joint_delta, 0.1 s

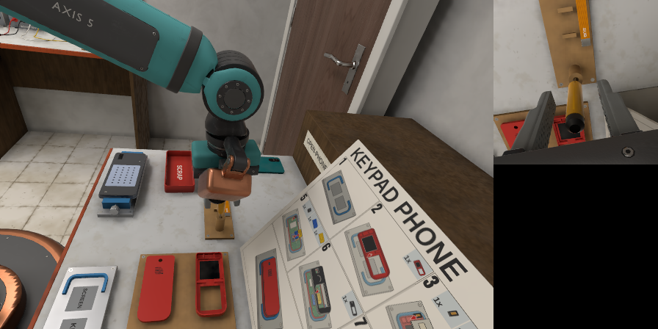R joints -9 0 112 0 66 85, 634 86 88, 4 0 -100, 97 24 4, 45. Camera 628 -303 450, 8 82 -57, 99 1 15

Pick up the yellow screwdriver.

R500506515499477501500
